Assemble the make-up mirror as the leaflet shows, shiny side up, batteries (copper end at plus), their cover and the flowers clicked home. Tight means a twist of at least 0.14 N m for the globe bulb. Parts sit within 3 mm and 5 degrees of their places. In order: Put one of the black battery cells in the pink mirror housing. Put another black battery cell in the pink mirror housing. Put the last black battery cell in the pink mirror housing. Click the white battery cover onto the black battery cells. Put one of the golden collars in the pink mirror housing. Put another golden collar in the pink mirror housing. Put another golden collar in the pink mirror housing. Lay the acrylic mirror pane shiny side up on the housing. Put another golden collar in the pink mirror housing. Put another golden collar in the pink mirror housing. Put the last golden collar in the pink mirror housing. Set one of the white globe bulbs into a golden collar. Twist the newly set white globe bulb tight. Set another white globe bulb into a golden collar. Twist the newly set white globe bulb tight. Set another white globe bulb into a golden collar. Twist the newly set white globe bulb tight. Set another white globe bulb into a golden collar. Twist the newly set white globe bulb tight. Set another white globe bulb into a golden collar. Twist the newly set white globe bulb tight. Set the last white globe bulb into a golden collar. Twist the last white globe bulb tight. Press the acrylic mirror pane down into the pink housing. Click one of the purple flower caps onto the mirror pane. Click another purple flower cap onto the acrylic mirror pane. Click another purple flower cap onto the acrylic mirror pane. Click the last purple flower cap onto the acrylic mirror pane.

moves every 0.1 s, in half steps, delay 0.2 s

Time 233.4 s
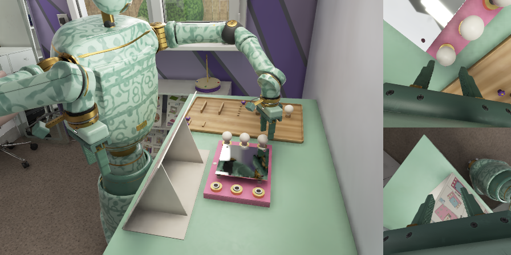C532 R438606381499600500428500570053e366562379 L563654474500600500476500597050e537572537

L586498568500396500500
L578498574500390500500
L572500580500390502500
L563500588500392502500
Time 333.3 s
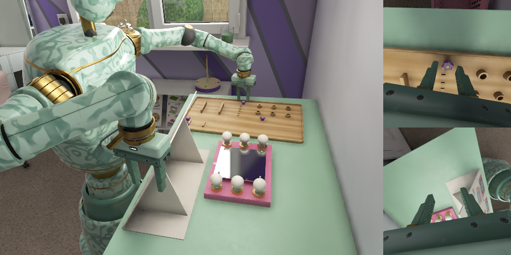C532 R471606364500600500409500541053e403562338 L555668571500600500589500455036e489584585

hold
hold
L498498499500500500464
hold
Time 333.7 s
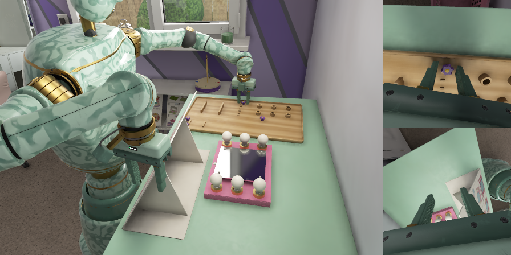C532 R471606364500600500409500541053e403562338 L555672571500600500589500455036e490586584

hold
hold
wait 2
L499474502
L498446499
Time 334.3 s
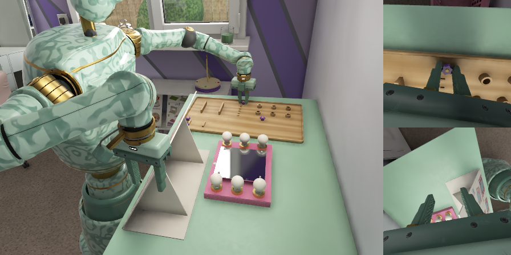C532 R471606364500600500409500541053e403562338 L555672571500600500589500455022e490586584

L496416492
L494404481500502500500
L491410457499504502500
L489430433499504502500
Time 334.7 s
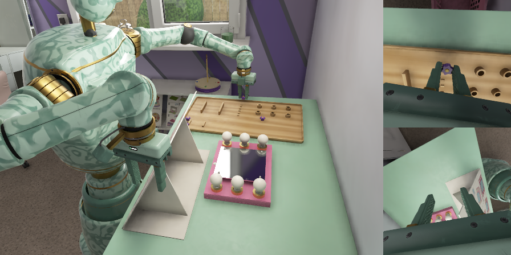C532 R471606364500600500409500541053e403562338 L555662571501600500589500455022e488581587

L486454409499506502500
L483472393499506502500
L481488386499506502500
L480496384498506499500e534494463
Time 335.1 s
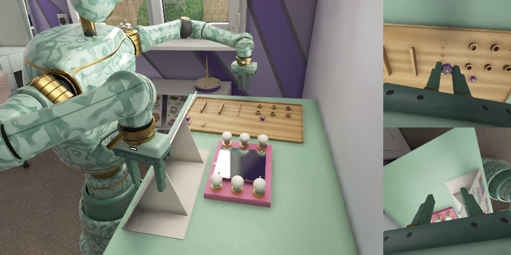C532 R471606364500600500409500541053e403562338 L553647558500600500588500453022e488576587

L480500384498506499500
L482498384500506500500
L482498384499506502500
L482500384497506501500
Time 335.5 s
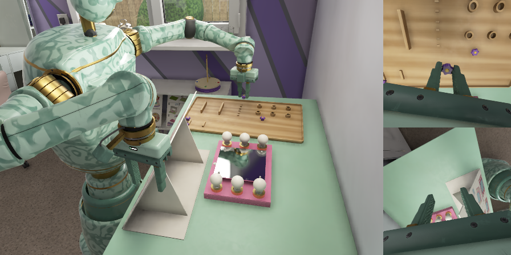C532 R471606364500600500409500541053e403562338 L549645537500600500586500449022e494574580

L481500386497506501500
L479498386500506500500
L479498386500506500500
L482500384498506499500
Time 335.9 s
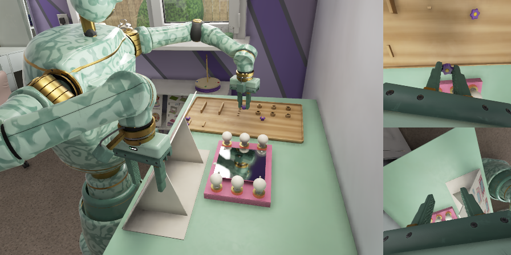C532 R471606364500600500409500541053e403562338 L545645509500600500584500445022e503575567

L482500384498506499500
L481498386498506499500
L481498386
L481500392500502500500
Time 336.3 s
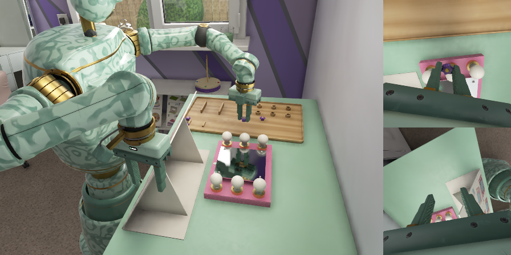C532 R471606364500600500409500541053e403562338 L542645488500600500582500442022e509577549

L485500413
L489498439
L496498469
L499498491
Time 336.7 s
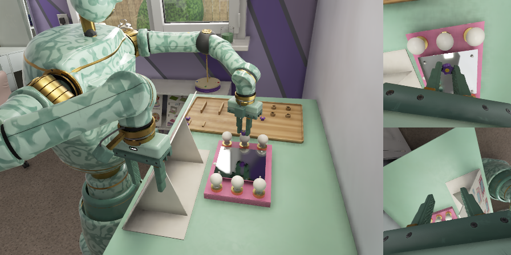C532 R471606364500600500409500541053e403562338 L538645463500600501580500440022e511578529

hold
hold
hold
B499500500
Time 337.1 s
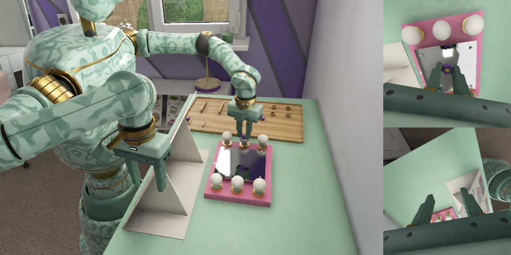C532 R471606364500600500409500541053e403562338 L537645459500600500580500440022e510578526

B490501501
B476502501
B463504502
B460504502
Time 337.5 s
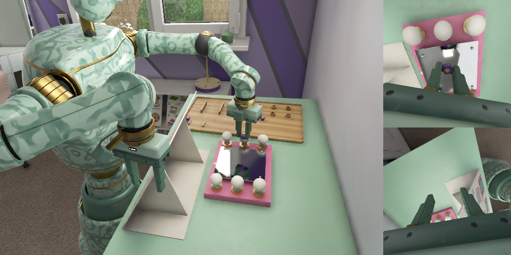C532 R469607365499600500409499541053e402562338 L536646460500600500580500440022e509578526

B467503502
B482501501
hold
hold
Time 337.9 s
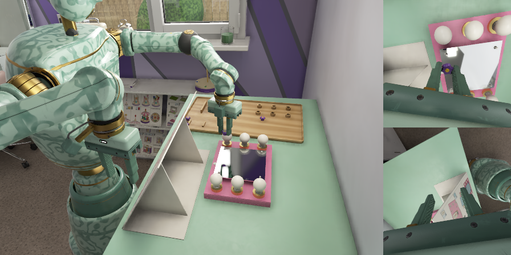C532 R454606371500600500409500541053e389562343 L520645466501600500580499441022e495578532

hold
hold
hold
hold
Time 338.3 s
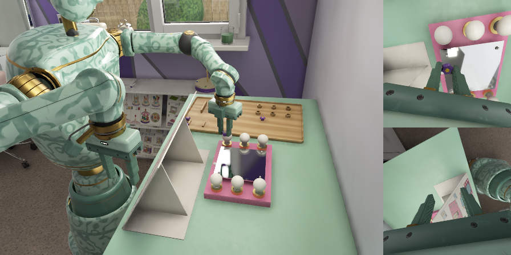C532 R455606370500600500409500541053e388562344 L521645466500600500580500441022e493578532

L502518501
L501534503
L499540502
L500536500
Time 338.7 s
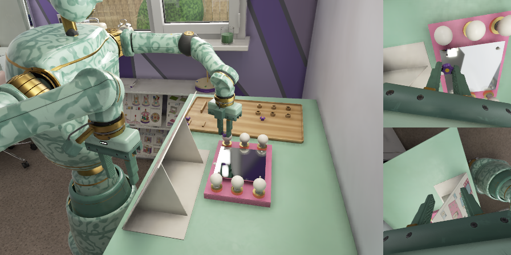C532 R455606370500600500409500541053e388562344 L521647466500600500580500440022e493579532

L500520500
L499506502
L499498502500500500500
hold
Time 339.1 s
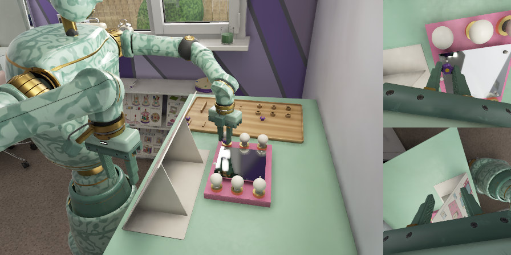C532 R455606370500600500409500541053e388562344 L521654466500600500580500440022e493583531

L500502500
L500516500
L498530499500498500500
L497534501
L499530502
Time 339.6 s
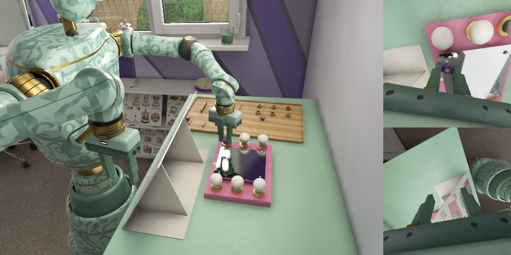C532 R455606370500600500409500541053e388562344 L521655466500600500580500440022e493584531

L500524500
L498518499
L498510499
hold
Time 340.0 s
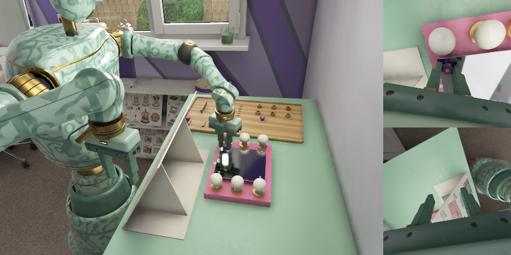C532 R455606370500600500409500541053e388562344 L521661466500600500581500441022e492588530

hold
L497518501
L497526501
L499528502
hold
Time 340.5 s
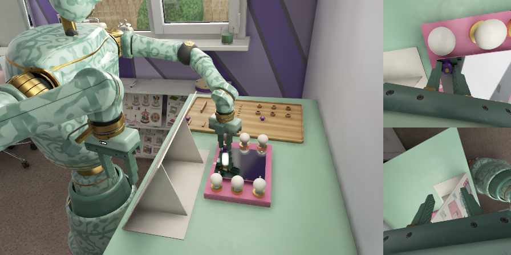C532 R454606370500600500409500541053e388562344 L521661466501600500581499441022e492588530

hold
L500514500
L500502500
L500500500
